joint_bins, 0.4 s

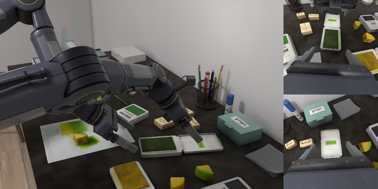R joints -5 83 26 43 90 -52 75, 765 -68 71, 58 -21 -79, -34 -94 0, 104. L joints 4 69 24 102 27 -42 118, 584 -3 51, 72 -25 -65, -33 -94 0, 105. Torso joints 503. Camera 275 -697 581, 40 80 -45, 90 -44 0

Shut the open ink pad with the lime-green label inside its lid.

128 155 130 89 130 136 109 241 124 147 124 95 128 141 121 243 128
